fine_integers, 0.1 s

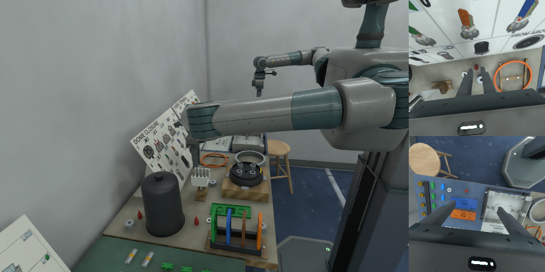R 350 -584 195, -1 1 -100, 0 100 1, 128. L 626 -59 55, 0 0 -100, 0 -100 0, 24. Base. Camera 373 785 601, 22 -88 -41, -97 -22 -4
34974,-58438,19451,0,-31323,-125,12800,62635,-5905,5492,-31393,10,-65,2383,0,0,0

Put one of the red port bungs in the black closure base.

35147,-60507,17011,-14,-31407,7,12800,62630,-5908,5488,-31387,12,-62,2383,0,9,6
